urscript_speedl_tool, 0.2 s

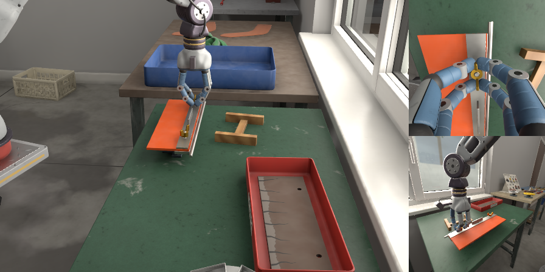R -27 461 1257, 0 100 1, 100 0 -9, 0, tips 18 -8 146, 18 6 146, -18 8 147, -18 -7 146. Base. Camera 532, 0 42 91, 100 0 0

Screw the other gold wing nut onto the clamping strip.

speedl(in_tool([0.006, 0.000, 0.000, 0.00, 0.00, 1.03]), a=5)
rq_move(255)
set_thumb([0.000, 0.004, -0.007])
set_index([0.000, 0.000, 0.000])
set_middle([0.000, 0.007, 0.000])
set_ring([0.000, 0.000, 0.000])
set_base([0.000, 0.000, 0.00])
